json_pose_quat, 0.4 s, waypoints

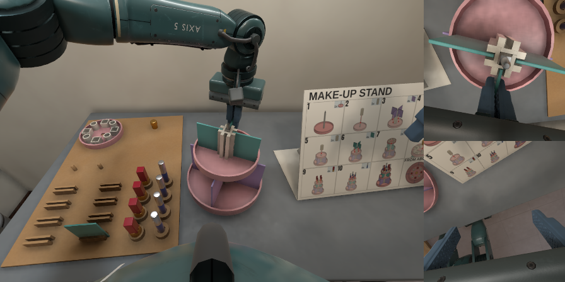R 302 -351 319, -1 -1 -100, -16 -99 1, 110. L 480 -53 193, 1 0 -100, 36 93 0, 3. Base. Camera 111 0 499, 71 0 -70, 0 -100 0
{"right": {"position": [0.302, -0.351, 0.319], "rotation": [0.005, 0.997, -0.078, -0.004], "gripper": 0.110}, "left": {"position": [0.480, -0.053, 0.193], "rotation": [0.005, 0.184, 0.983, -0.001], "gripper": 0.003}, "base": [0.000, 0.000, 0.000]}

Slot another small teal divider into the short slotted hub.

{"right": {"rotation": [0.004, 0.997, -0.076, -0.004]}, "left": {"position": [0.480, -0.053, 0.192], "rotation": [0.002, 0.190, 0.982, 0.002], "gripper": 0.021}}
